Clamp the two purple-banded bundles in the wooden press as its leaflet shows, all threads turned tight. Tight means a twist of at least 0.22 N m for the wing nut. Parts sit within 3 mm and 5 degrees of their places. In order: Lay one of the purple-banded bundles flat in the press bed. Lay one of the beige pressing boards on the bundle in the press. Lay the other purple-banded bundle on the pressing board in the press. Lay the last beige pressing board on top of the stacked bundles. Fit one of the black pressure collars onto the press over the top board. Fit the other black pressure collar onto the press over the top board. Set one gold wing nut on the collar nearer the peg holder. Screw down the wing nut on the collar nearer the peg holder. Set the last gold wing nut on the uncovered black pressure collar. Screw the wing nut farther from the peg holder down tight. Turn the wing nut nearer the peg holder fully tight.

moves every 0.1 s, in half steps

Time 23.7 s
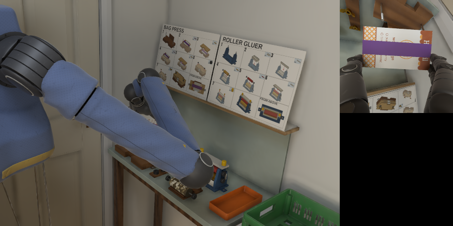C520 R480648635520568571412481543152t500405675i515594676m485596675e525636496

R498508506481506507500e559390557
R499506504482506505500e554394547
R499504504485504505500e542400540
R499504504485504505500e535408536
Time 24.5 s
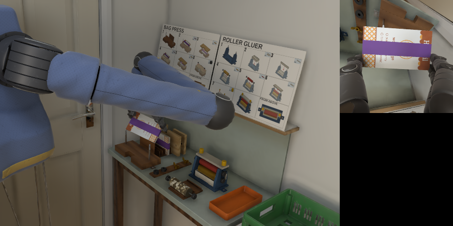C520 R480653637518585550417486554152t500405675i515594676m485596675e540594519

R494514513471508512500e503406564
R495516514467510514500e494404574
R494518516464512514500e488414575
R495520514465512512500t500512504i500490504e481430571
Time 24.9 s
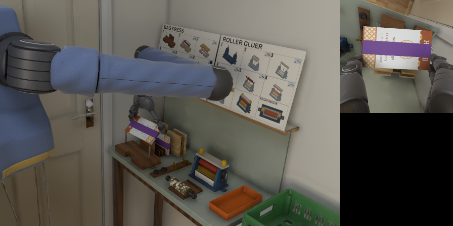C520 R479658640512595527423492563152t500405675i515594676m485596675e539575534

R495518514467510511500e476436570
R497516513470508511500e476452561
R498510509479506508500e480470544
R498504506488504505500e488480526
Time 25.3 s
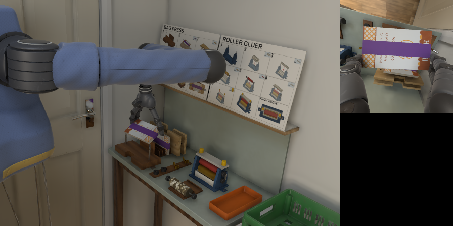C520 R479662642507599508427499568152t500405674i515593676m485595675e534563547

hold
hold
R496496499500500500500
hold
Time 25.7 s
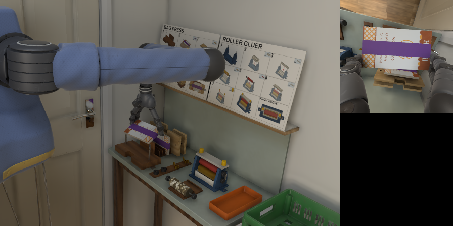C520 R479663642506600507427500568152t500405674i515593676m485595675e533562549

R497498500
hold
hold
R493498508497502503500e495500509
R490502515495506506500e489490522
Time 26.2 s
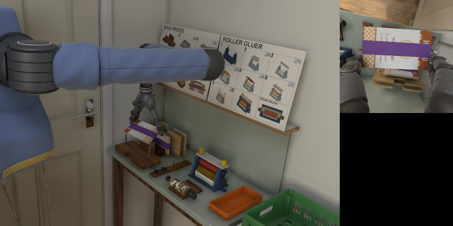C520 R479663643505600506428500569152t500405674i515593676m485595675e533562549

R484508531491512511500e480480535
R479516543488516516500e473478546
R478524547487516518500e468474555
R481540537490514515500
